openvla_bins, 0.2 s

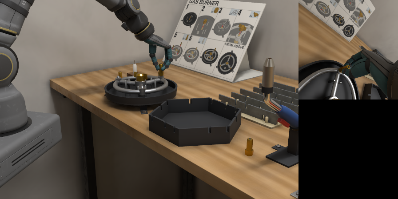R 34 -105 1250, 0 94 33, 97 -9 24, 4, tips 14 33 104, 17 53 105, 4 47 105. Base. Camera 1255, -2 -94 -33

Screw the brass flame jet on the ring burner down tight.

128 127 129 130 202 154 0 128 128 128 128 128 128 128 128 128 128 128 128
